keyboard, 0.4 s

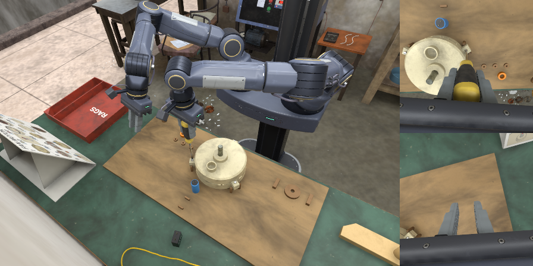R -268 628 601, -24 94 -25, -72 0 69, 24. L -78 599 540, 0 100 0, -75 0 66, 29. Base. Camera 1673, -5 75 66, 100 7 0

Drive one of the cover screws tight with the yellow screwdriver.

L> a2 q50 x29
